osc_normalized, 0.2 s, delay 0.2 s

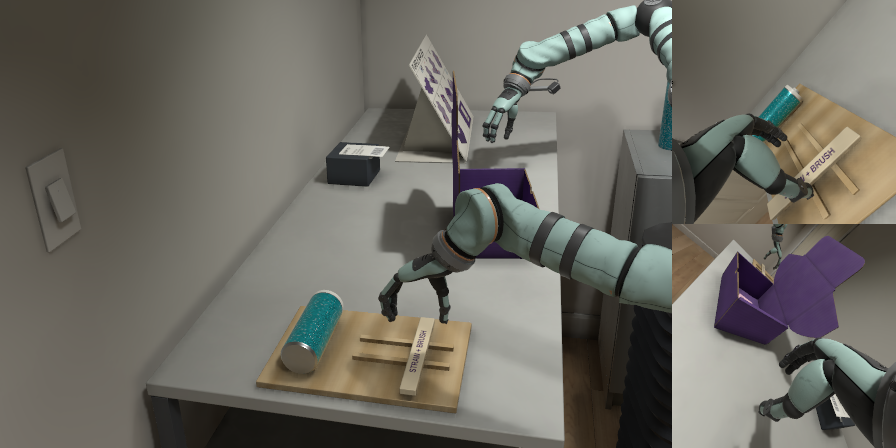R 448 -421 122, 14 8 -99, 63 77 15, 50, tips 12 8 105, 18 71 105, 4 70 105. L 611 330 89, 0 0 -100, -99 13 0, 64, tips 13 -1 105, 17 -77 106, 3 -78 105. Base. Camera 570 1243 666, 15 -89 -42, -99 -15 -5

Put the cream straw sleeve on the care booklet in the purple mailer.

[0.000, 0.000, 0.000, 0.000, 0.000, 0.000, -0.23, 0.000, 0.000, 0.000, 0.000, 0.000, 0.000, 0.000, 0.000, 0.000, -0.004, 0.003, -0.061, 0.001, -0.006, 0.007, -0.06, 0.000, -0.045, 0.000, 0.000, 0.044, 0.000, 0.000, 0.048, 0.000, 0.000, 0.000, 0.000]
